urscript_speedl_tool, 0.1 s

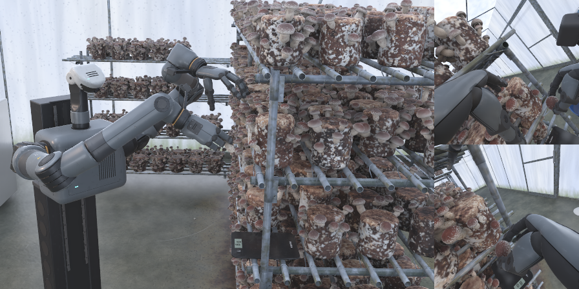R 29 421 1368, 59 59 56, 61 13 -78, 12, tips 17 26 124, 25 65 125, 6 45 64, -14 43 56. L 34 316 1461, 41 89 -21, -74 46 49, 96, tips 17 13 122, 29 -106 123, 6 -107 124, -18 -107 121. Camera 1664, 1 30 95, 100 -2 0

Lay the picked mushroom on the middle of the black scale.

speedl(in_tool([-0.091, 0.011, 0.098, -0.03, -0.46, -0.50]), a=5) # right
rq_move(255) # right
set_thumb([0.000, 0.000, 0.000]) # right
set_index([0.000, 0.000, 0.000]) # right
set_middle([0.000, 0.000, 0.000]) # right
set_ring([0.000, 0.000, 0.000]) # right
speedl(in_tool([-0.045, 0.129, -0.078, 0.00, 0.00, 0.00]), a=5) # left
rq_move(0) # left
set_thumb([0.000, 0.000, 0.000]) # left
set_index([0.000, 0.000, 0.000]) # left
set_middle([0.000, 0.000, 0.000]) # left
set_ring([0.000, 0.000, 0.000]) # left
